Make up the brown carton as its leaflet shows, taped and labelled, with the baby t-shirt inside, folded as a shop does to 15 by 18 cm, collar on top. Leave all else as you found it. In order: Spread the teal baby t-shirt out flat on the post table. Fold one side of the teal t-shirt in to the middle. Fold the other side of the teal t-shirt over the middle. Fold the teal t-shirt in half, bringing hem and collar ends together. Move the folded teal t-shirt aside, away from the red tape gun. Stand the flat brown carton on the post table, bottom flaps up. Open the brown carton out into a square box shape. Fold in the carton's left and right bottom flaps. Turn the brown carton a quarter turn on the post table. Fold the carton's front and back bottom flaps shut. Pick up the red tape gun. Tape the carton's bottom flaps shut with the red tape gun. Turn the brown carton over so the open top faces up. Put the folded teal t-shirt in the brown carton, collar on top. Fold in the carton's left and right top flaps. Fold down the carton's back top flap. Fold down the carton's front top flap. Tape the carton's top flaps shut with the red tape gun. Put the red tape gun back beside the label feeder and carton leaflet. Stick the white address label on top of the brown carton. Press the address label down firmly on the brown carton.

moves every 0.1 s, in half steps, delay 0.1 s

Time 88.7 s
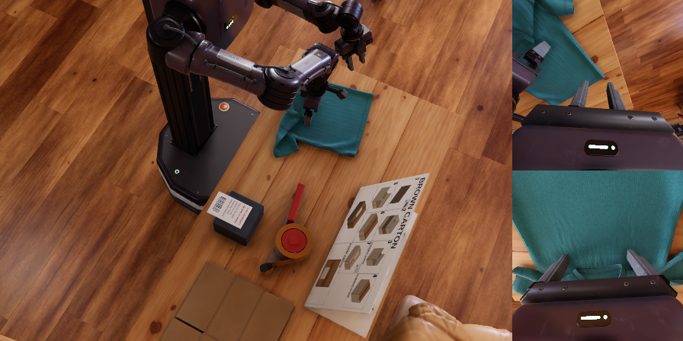C565 R550905495500600500468500405110e517793444 L585873519525596488583485554034e512855580

R484500503
R487500505
R488500502
R492500501
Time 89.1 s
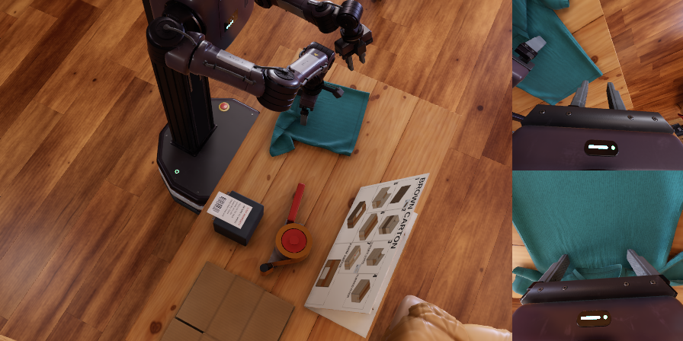C565 R548905496500600500468500405110e517794443 L586873519525596488583485554034e512855580

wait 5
L497498499499500498497
R496498499 L499500498
L501506497
R498496501 L506512494501502497500
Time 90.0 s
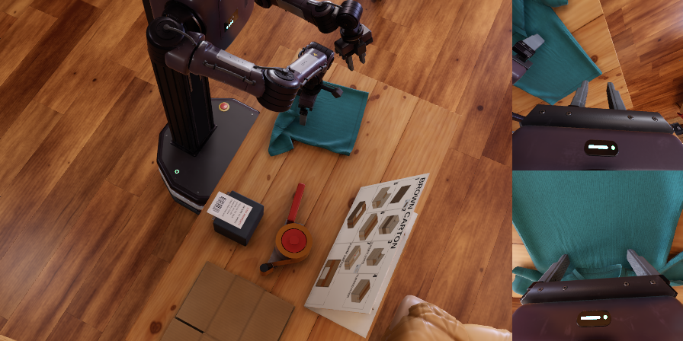C565 R547905496500600500468500405110e517793443 L586874519525596488583485554034e511855580

L509516490501502496510
R498496501 L512520487500502494500
R497496499 L512524487500502494500
L514526487499502492500
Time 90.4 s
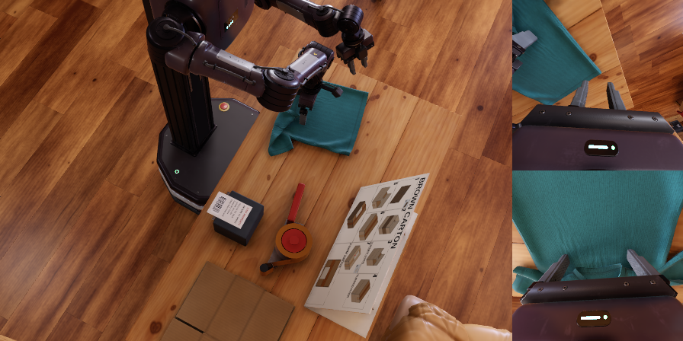C565 R547904497500600500468500405110e517793443 L589878516528595488583482553032e511856579

L514528487499504492505
L514530485501504491500
L512528485500502489495
L511526488500504489500
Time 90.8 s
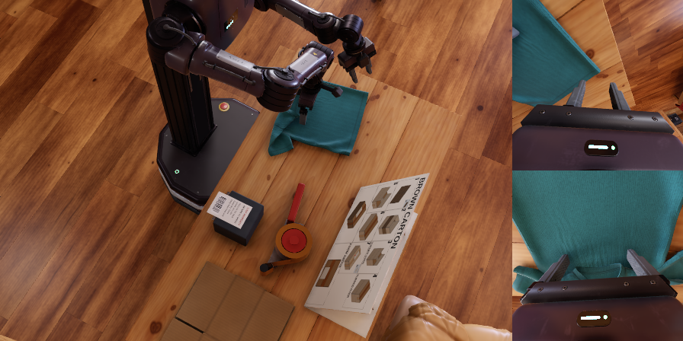C565 R547904496500600500468500405110e517793443 L592885513534593488583477551044e510856578

L507522491500504489500
L502512493
L499504498
hold
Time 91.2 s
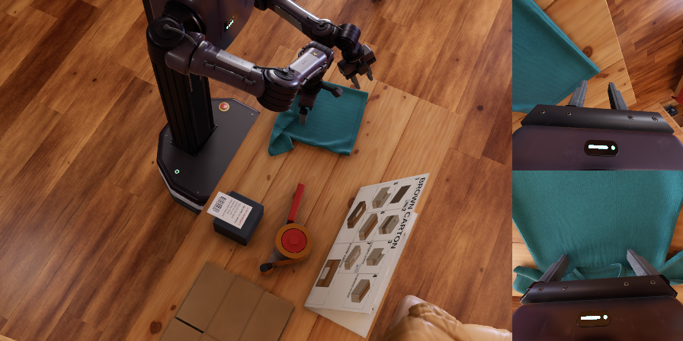C565 R548904496500600500468500405110e517793443 L594889512539591487583472549039e509856579

L499504496499498498500e499500504
L498512494497496497500e499500509
L495516493495490498500e498502501
L494516489492482501500e499502492
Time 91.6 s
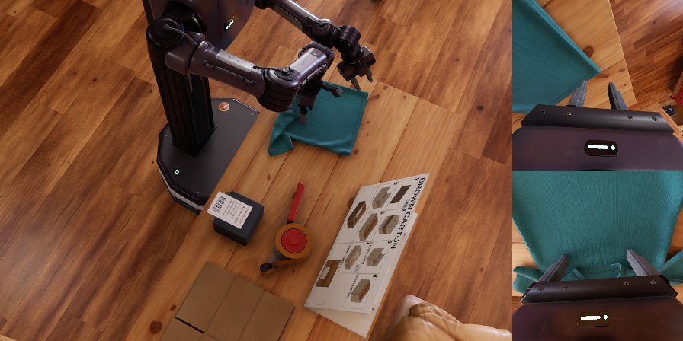C565 R548904496500600500468500405110e517793443 L594891511540591487581472552039e508856580

L493516486489476504500
L491518486487472505500
L491516486487468505500
L491516486487466505500
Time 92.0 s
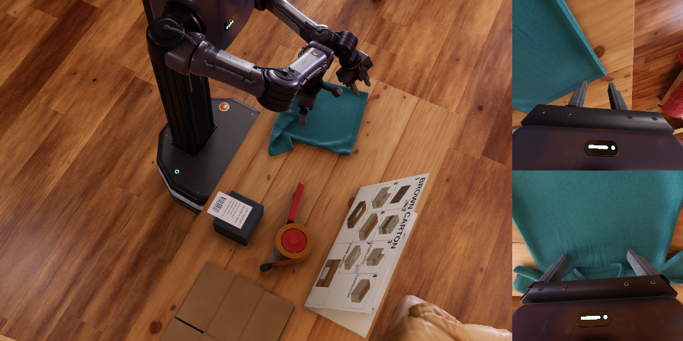C565 R548904496500600500468500405110e517793443 L593895508540591486570479568039e508856578

L490514484484468503500
L490514484484468503500
L488514485487468505500
L491512486489472504500
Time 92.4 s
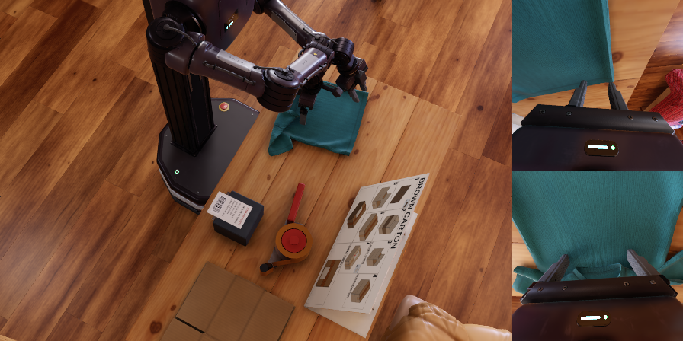C565 R548904496500600500468500405110e517793443 L591899505541590486551490586039e507857574

L492510490489476504500e500502489
L492508490491478503500e504500499
L494504494492484503500e506500500
L496502495494490502500e504500499
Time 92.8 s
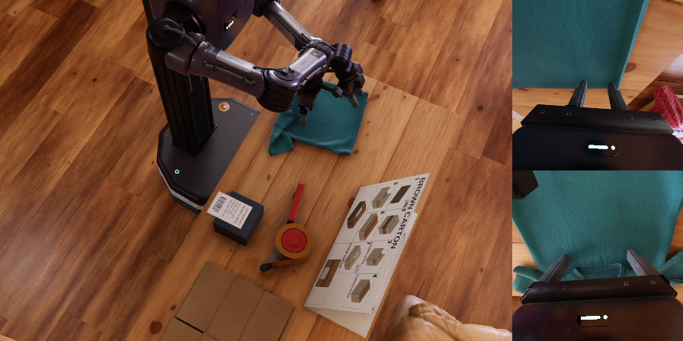C565 R548904496500600500468500405110e517793443 L590901502540591487535498594039e507857573

hold
hold
hold
hold
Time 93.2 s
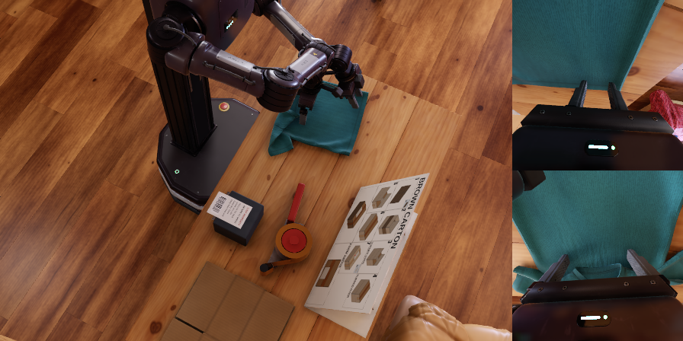C565 R548904496500600500468500405110e517793443 L590902502540591486532500595039e507857573

hold
hold
L497500499
L499502498
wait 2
L498498501
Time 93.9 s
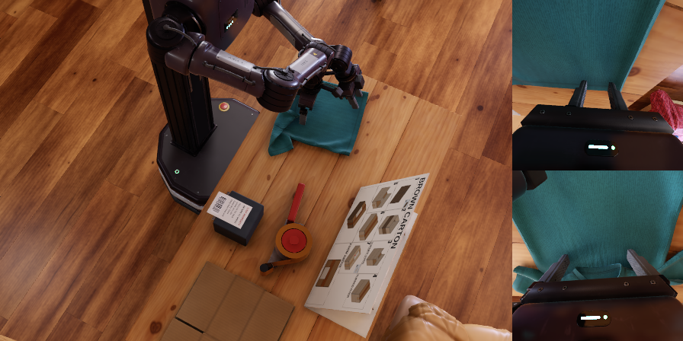C565 R548904496500600500468500405110e517793443 L590902502540591486532500595039e507857573

L498500501
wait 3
L500500500
hold
L497498499
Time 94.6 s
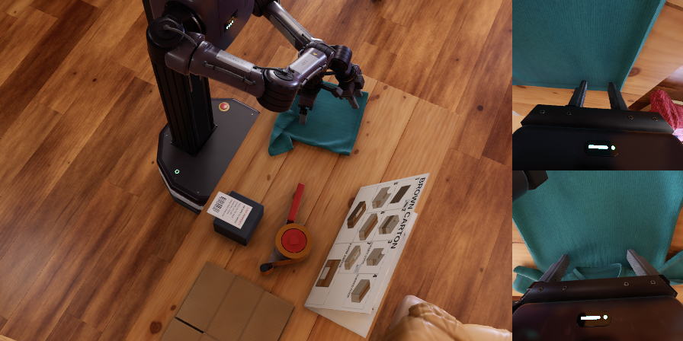C565 R548904496500600500468500405110e517793443 L590902502540591486532500595039e507857573

hold
hold
L498500501
L500502500
hold
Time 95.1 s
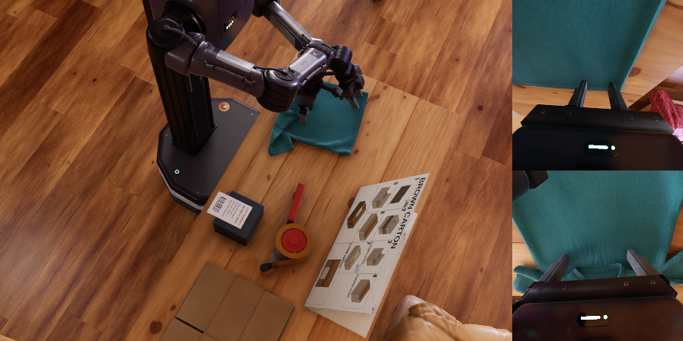C565 R548904496500600500468500405110e517793443 L590903502540591486532500595039e506857572

hold
hold
L497500499
hold
L500502500
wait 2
